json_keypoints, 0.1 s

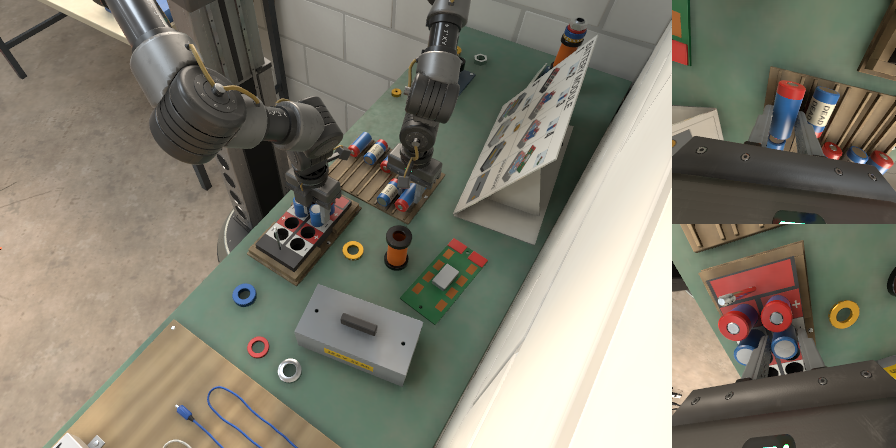R 394 -148 867, 0 0 -100, 98 17 0, 37. L 498 54 843, 0 0 -100, -99 -17 0, 31. Base. Camera 894 -529 1708, -43 38 -82, 70 71 -4
{"right": {"points": [393.8, -147.8, 986.7, 366.1, -152.7, 866.7, 422.0, -142.8, 866.8]}, "left": {"points": [498.1, 54.1, 963.0, 472.7, 49.4, 843.1, 522.6, 58.1, 842.9]}, "base": [0.0, 0.0, 0.000]}

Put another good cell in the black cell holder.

{"right": {"points": [394.0, -148.1, 1013.5, 361.9, -153.5, 893.5, 426.6, -142.1, 893.6]}, "left": {"points": [491.9, 55.1, 1003.8, 481.9, 49.3, 883.9, 502.3, 52.8, 883.8]}}
